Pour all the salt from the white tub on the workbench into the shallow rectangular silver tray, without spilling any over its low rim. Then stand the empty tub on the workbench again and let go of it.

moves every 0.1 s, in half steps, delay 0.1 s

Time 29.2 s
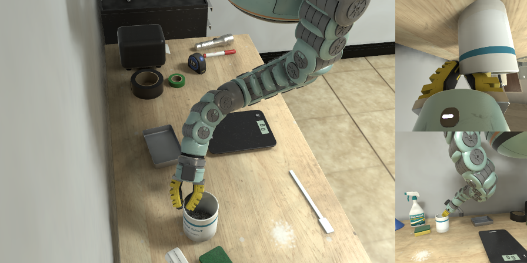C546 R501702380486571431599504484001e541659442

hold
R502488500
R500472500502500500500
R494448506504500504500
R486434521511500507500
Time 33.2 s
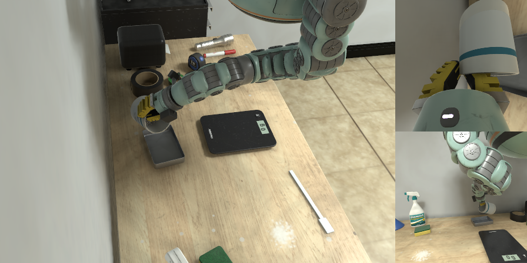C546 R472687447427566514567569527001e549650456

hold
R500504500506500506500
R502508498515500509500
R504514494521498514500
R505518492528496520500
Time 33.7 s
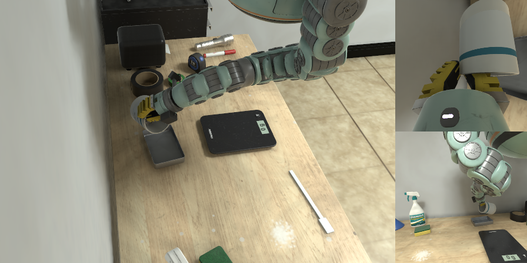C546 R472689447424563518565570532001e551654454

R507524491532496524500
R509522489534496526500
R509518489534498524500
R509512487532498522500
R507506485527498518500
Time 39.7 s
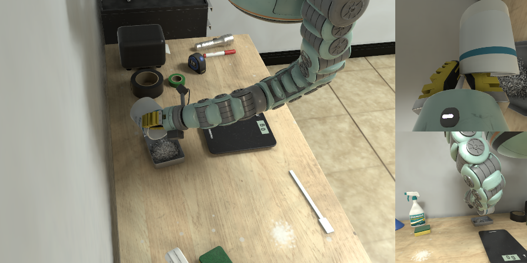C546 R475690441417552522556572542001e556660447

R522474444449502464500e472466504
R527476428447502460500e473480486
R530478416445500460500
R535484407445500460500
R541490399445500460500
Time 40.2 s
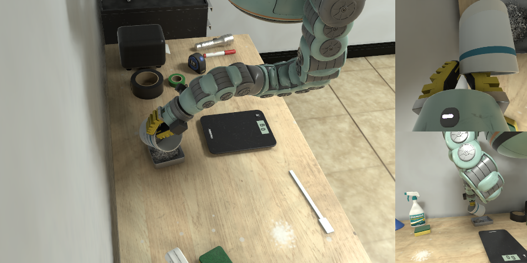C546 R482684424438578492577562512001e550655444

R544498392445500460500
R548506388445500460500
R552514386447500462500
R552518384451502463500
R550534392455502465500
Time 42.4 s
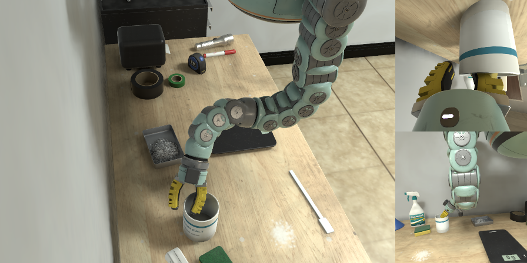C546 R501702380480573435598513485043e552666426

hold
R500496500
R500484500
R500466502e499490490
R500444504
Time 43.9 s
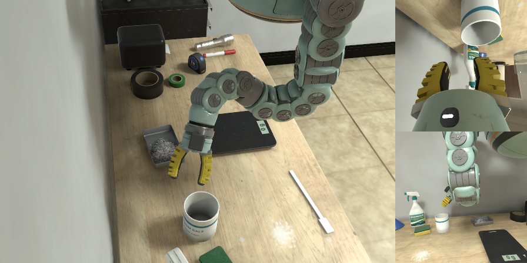C546 R503679386480573435598513485045e550659430

hold
hold
hold
hold
hold
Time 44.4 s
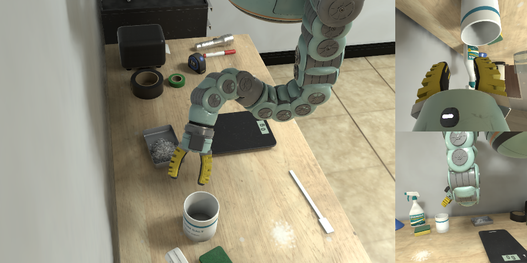C546 R503679386480573435598513485045e550659430

done
